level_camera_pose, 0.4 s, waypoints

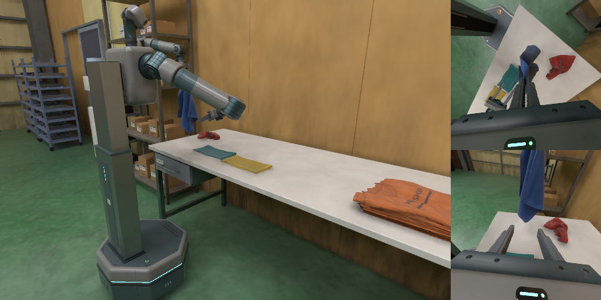R -138 341 1801, -63 42 65, 73 3 68, 64. L -288 130 1963, 14 98 -14, 4 14 99, 5. Base. Camera 1356, 0 30 96, 100 1 0
R465585700437542565573503568064 L428533741514598486504514599005 B500500500

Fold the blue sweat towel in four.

L428533741514598486504514599000
